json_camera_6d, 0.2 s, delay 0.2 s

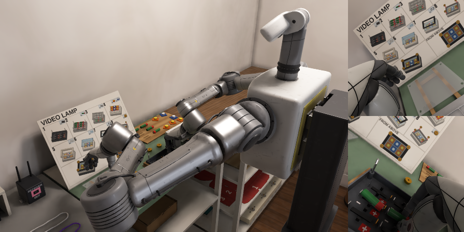R -6 177 1435, -1 90 45, -77 -29 56, 0, tips 17 38 133, 17 61 136, 7 49 68, -11 47 60. L -256 210 1147, -1 89 45, 78 29 -56, 104, tips 8 17 129, 25 -119 131, 6 -119 132, -11 -120 128. Base. Camera 830, 1 -89 -45
{"right": {"position": [-0.006, 0.177, 1.435], "rotation": [-0.635, 0.338, -0.694, -0.772, -0.291, 0.565], "gripper": 0.000, "thumb": [0.017, 0.038, 0.133], "index": [0.017, 0.061, 0.136], "middle": [0.007, 0.049, 0.068], "ring": [-0.011, 0.047, 0.060]}, "left": {"position": [-0.256, 0.210, 1.147], "rotation": [0.630, -0.344, 0.696, 0.776, 0.288, -0.560], "gripper": 0.104, "thumb": [0.008, 0.017, 0.129], "index": [0.025, -0.119, 0.131], "middle": [0.006, -0.119, 0.132], "ring": [-0.011, -0.120, 0.128]}, "base": [0.000, 0.000, 0.000]}

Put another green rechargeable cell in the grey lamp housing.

{"right": {"position": [-0.008, 0.177, 1.434], "rotation": [-0.634, 0.346, -0.691, -0.773, -0.286, 0.566], "gripper": 0.000, "thumb": [0.022, 0.079, 0.111], "index": [0.026, 0.019, 0.109], "middle": [0.007, 0.049, 0.068], "ring": [-0.011, 0.047, 0.060]}, "left": {"position": [-0.259, 0.211, 1.149], "rotation": [0.630, -0.345, 0.696, 0.777, 0.286, -0.561], "gripper": 0.104, "thumb": [0.008, 0.016, 0.129], "index": [0.025, -0.118, 0.131], "middle": [0.006, -0.120, 0.131], "ring": [-0.011, -0.120, 0.128]}, "base": [0.000, 0.000, 0.001]}
